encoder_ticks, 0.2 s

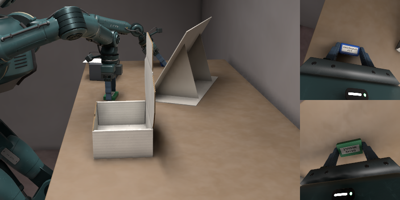R joints 112 1 -113 87 -66 71 -98, 425 53 15, 0 -1 -100, 10 100 -1, 70. L joints 103 61 -120 55 -72 39 -2, 631 574 17, 63 8 -78, 13 -99 0, 59. Torso joints 275. Base. Camera 599 -1502 500, -2 95 -31, 100 2 0
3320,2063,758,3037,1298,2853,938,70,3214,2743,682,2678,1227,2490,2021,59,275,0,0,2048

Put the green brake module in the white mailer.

3320,2063,758,3037,1298,2853,938,59,3215,2743,682,2678,1227,2490,2021,49,275,0,0,2048
